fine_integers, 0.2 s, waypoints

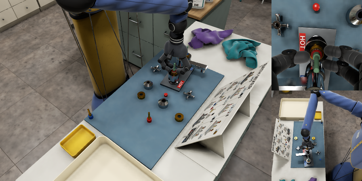R 642 -32 98, 0 0 -100, -96 -30 0, 24, tips 0 -24 159, 15 22 160, -15 23 160. Camera 1189 -670 885, -54 39 -74, 64 76 -7
64213,-3187,9782,25264,-18638,15,2389,0,-2397,15852,1517,2229,16011,-1517,2253,16024

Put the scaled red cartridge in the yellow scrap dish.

64249,-3186,9832,25267,-18639,12,1487,0,-1897,15852,1517,1729,16011,-1517,1753,16024
